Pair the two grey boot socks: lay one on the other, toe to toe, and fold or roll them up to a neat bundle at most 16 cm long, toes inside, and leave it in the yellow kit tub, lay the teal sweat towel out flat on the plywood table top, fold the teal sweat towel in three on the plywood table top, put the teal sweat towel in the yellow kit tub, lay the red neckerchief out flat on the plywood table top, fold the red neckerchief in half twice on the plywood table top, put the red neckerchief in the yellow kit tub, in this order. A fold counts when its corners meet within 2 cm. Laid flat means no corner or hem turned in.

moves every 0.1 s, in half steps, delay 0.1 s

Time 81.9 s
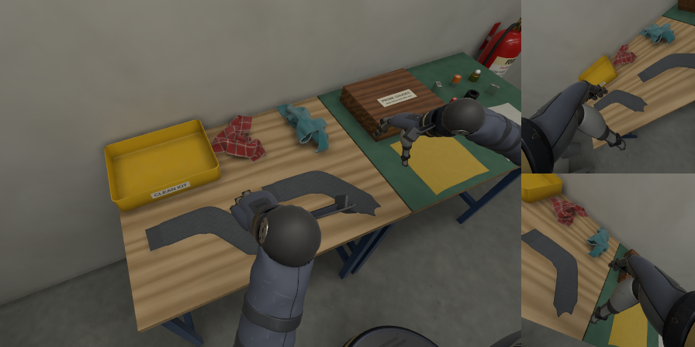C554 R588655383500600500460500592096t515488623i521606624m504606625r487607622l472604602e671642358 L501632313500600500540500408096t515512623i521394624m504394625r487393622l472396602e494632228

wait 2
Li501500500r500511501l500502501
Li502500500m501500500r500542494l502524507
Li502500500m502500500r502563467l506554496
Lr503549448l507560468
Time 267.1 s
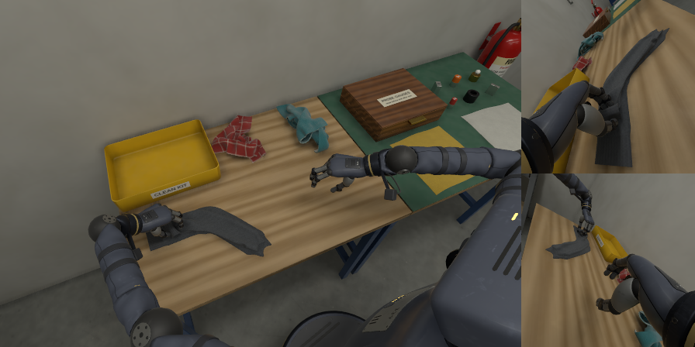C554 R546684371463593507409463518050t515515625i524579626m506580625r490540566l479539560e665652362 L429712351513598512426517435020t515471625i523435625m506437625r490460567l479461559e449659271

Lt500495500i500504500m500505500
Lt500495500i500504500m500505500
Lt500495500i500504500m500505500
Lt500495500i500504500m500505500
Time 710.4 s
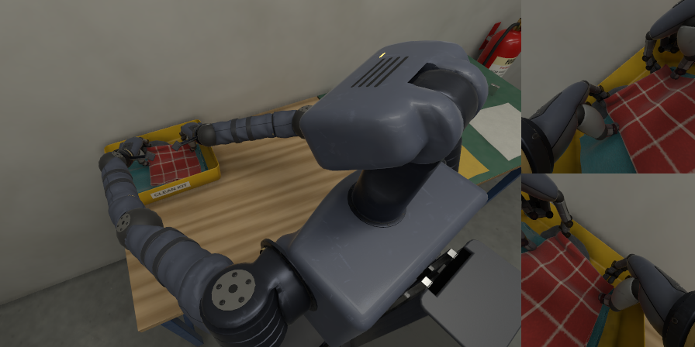C554 R431709436477596513449476583026t515526624i523568625m506567625r490540565l479539559e533647400 L395706421507595529513528405040t515481624i524426625m507426625r490460566l478460559e434647320

Li500499500
R498498501 L500498500
R497498503 L500496502
R496494507 L499490504
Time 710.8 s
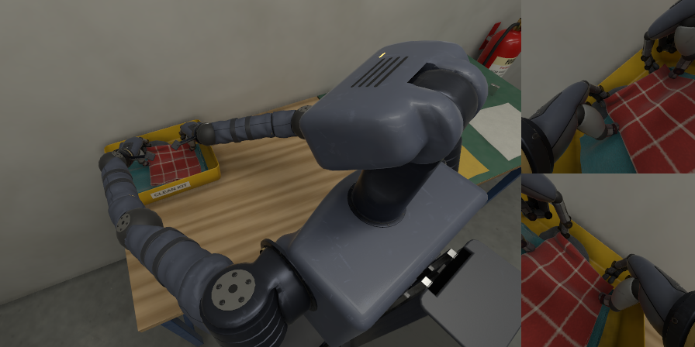C554 R430708437477596513449476583026t515526624i524568626m506568625r490540566l479539559e532647400 L395706421507595529513528405041t515481624i524425625m506426625r490460566l478460559e434646320

R493488511 L499484506
R491480512 L497476505
R491470510e493478504 L497468503
R497462505 L500462500
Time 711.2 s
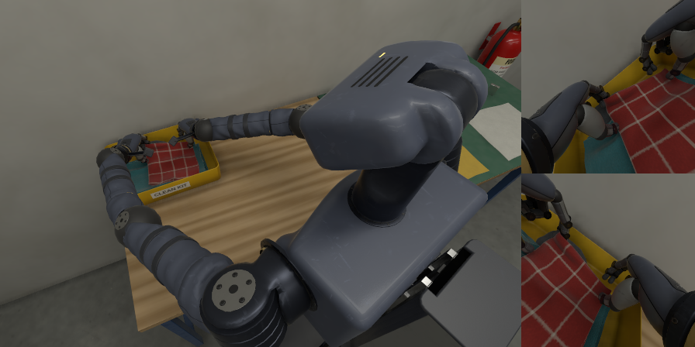C554 R428704439477596513449476582026t515526624i524568626m506568625r490540566l479539559e530644400 L395701422507595529513528405041t515481624i524425625m506426625r490460566l478460559e432644319

R502456492 L501458494i500500501
R505452479 L506456485e459476457
R511446464498500500500 L511454472498500500500i500501500e453470443
R518450453496498499500 L514456462496498499500
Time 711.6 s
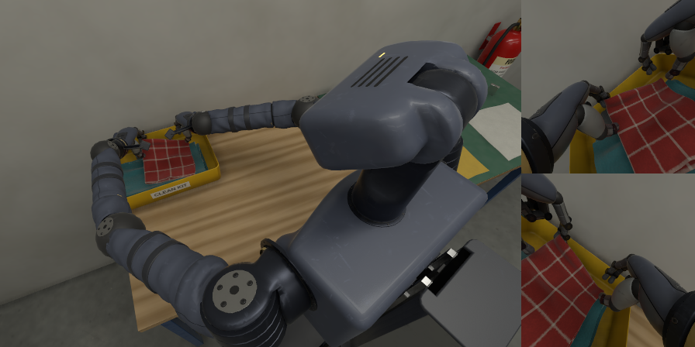C554 R429694435477596513449476583026t515526624i524568626m506568625r490540566l479539559e534640404 L396692419507596529513528405040t515481624i524425626m506426625r490460566l478460559e424640310

R523456450490494498500 L515464458491494496500
R523466456486490498500 L512476460487492493500
R520478472484490498500 L509486471487492493500
R512490485488494497500 L504494483489494493500
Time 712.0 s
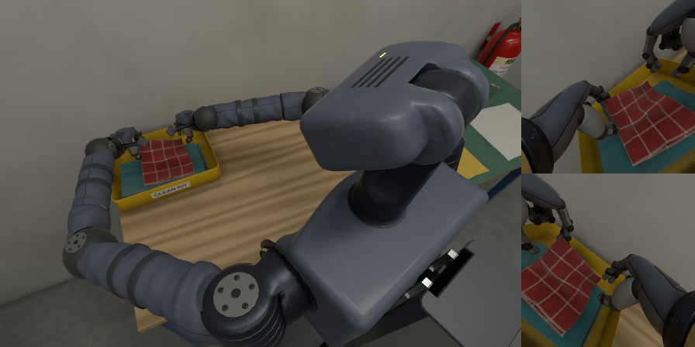C554 R434687426477597504444483581026t515526624i524568626m506568625r490540566l479539559e540638410 L398687411509597522519520404040t515481624i524426626m506426625r490460566l478460559e418634301

R506496493494496499500
R501500496
hold
hold
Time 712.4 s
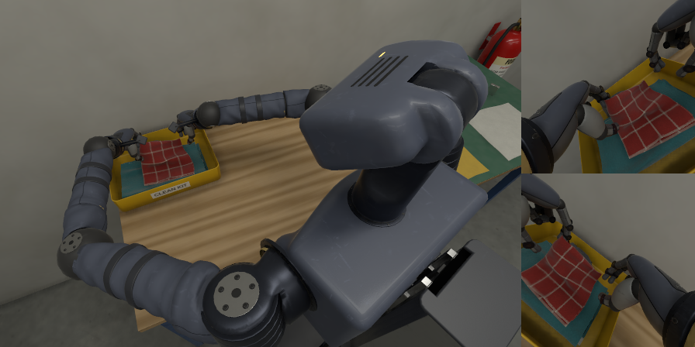C554 R435686425478597501443486581026t515526624i524568626m506568625r490540566l479539559e541638410 L398686410510597520521517404040t515481624i524426626m506426625r490460566l478460559e418633301

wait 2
R507496498e507494506 L500504502500500502500
R514492495e512488511 L497510503501498504500
R527484492e523490516 L494518509503498505500
R536478487 L491524510504496507500
